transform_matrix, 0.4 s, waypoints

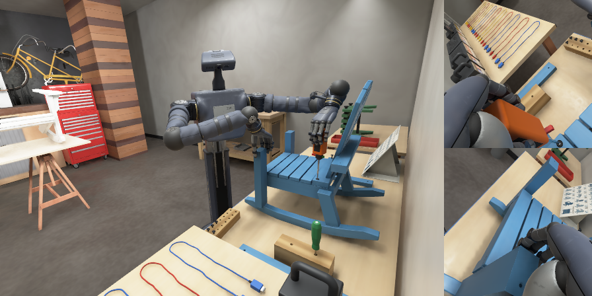R 371 71 324, 0 0 -100, -53 85 0, 57, tips 15 10 124, 21 82 125, 4 83 125, -13 76 122, -27 77 109. L 550 245 400, 0 -2 -100, -30 95 -2, 36, tips 15 -21 124, 21 -72 125, 5 -72 126, -12 -72 121, -28 -68 109. Base. Camera 1236 -391 664, -91 29 -30, 33 94 -7
right matrix: -0.846 -0.534 0.000 0.371 -0.534 0.846 -0.002 0.071 0.001 -0.002 -1.000 0.324; gripper: 0.057; thumb: 0.015 0.010 0.124; index: 0.021 0.082 0.125; middle: 0.004 0.083 0.125; ring: -0.013 0.076 0.122; little: -0.027 0.077 0.109
left matrix: -0.953 -0.301 0.001 0.550 -0.301 0.953 -0.016 0.245 0.004 -0.015 -1.000 0.400; gripper: 0.036; thumb: 0.015 -0.021 0.124; index: 0.021 -0.072 0.125; middle: 0.005 -0.072 0.126; ring: -0.012 -0.072 0.121; little: -0.028 -0.068 0.109
base: 0.000 0.000 0.000

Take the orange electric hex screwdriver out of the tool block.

right matrix: -0.842 -0.539 0.000 0.372 -0.539 0.842 -0.002 0.072 0.001 -0.001 -1.000 0.325; gripper: 0.043; thumb: 0.016 0.029 0.122; index: 0.021 0.072 0.124; middle: 0.004 0.076 0.124
left matrix: -0.953 -0.302 0.002 0.551 -0.302 0.953 -0.015 0.245 0.003 -0.015 -1.000 0.395; gripper: 0.021; thumb: 0.016 -0.049 0.116; index: 0.021 -0.057 0.121; middle: 0.004 -0.063 0.123; ring: -0.012 -0.068 0.121; little: -0.028 -0.067 0.109
